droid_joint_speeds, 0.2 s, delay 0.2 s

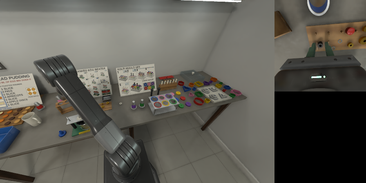R joints -37 52 77 0 51 37, 544 289 30, 0 0 -100, 0 -100 0, 32. Torso joints 474. Base. Camera -86 -21 685, 74 -20 -65, -27 -96 0

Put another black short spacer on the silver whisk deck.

[0.00, 0.01, -0.01, 0.00, 0.02, 0.00, 1.00, 0.000, 0.000, 0.000, 0.00]
